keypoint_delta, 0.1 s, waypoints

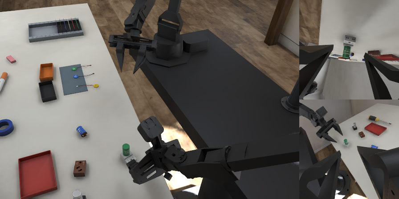R -51 478 671, -13 51 -85, -99 -3 13, 36. L -12 614 444, -53 65 54, -74 -5 -67, 66. Camera 669, 2 66 75, 100 -3 0

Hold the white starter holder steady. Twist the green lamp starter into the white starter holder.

R498500500504500500504500499 L553450484486492463462508472
